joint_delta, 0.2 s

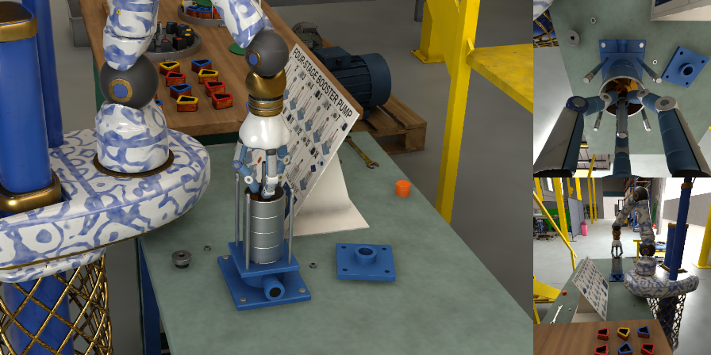R joints 40 6 -26 131 4 44 -24, 193 -287 203, 0 0 -100, 71 -70 0, 15, tips 0 -15 146, 14 8 146, -14 8 146. Torso joints 570. Base. Camera -505 -1480 958, 45 76 -47, 87 -50 2

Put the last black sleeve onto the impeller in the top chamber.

R500503500502502495499486t500500500i499499500m501500500 B500500500
